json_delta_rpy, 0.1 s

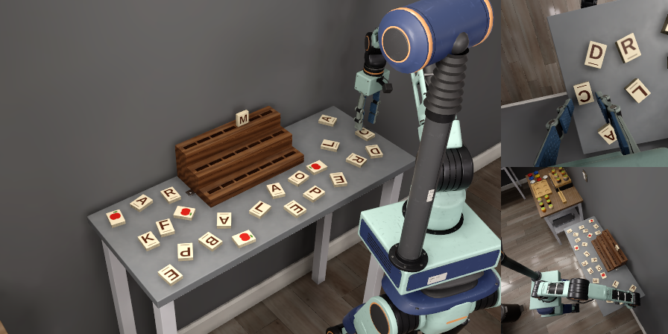R 587 -121 59, 0 2 -100, -35 94 2, 53. Base. Camera -923 831 1245, 74 -27 -62, -34 -94 0

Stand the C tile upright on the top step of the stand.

{"arm": {"position": {"x": 0.1, "y": -0.6, "z": -0.6}}}
